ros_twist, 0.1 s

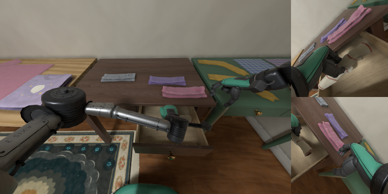R 506 -334 865, 2 1 -100, 91 40 2, 56, tips 15 11 124, 24 82 125, 6 82 125, -10 40 66, -21 39 59. L 466 -117 752, 21 -1 -98, -98 0 -21, 8, tips 16 -26 124, 22 -50 126, 3 -48 126, -12 -48 122, -28 -90 109. Base. Head 3 32. Camera 181 -19 1200, 70 6 -71, 5 -100 -3

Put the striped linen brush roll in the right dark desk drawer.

right_twist: {linear: {x: 0.000, y: 0.000, z: 0.000}, angular: {x: 0.00, y: 0.00, z: 0.00}}
right_gripper: {position: 0.056}
right_thumb: {thumb_x: 0.000, thumb_y: 0.000, thumb_z: 0.000}
right_index: {index_x: 0.000, index_y: 0.000, index_z: 0.000}
right_middle: {middle_x: 0.000, middle_y: 0.000, middle_z: 0.000}
right_ring: {ring_x: 0.000, ring_y: 0.000, ring_z: 0.000}
right_little: {little_x: 0.000, little_y: 0.000, little_z: 0.000}
left_twist: {linear: {x: 0.001, y: -0.010, z: -0.030}, angular: {x: 0.01, y: -0.01, z: -0.09}}
left_gripper: {position: 0.000}
left_thumb: {thumb_x: 0.000, thumb_y: 0.000, thumb_z: 0.000}
left_index: {index_x: 0.000, index_y: 0.000, index_z: 0.000}
left_middle: {middle_x: 0.000, middle_y: 0.000, middle_z: 0.000}
left_ring: {ring_x: 0.000, ring_y: 0.000, ring_z: 0.000}
left_little: {little_x: 0.000, little_y: 0.000, little_z: 0.000}
cmd_vel: {linear: {x: 0.000, y: 0.000}, angular: {z: 0.00}}
head: {pan: 0.00, tilt: 0.00}
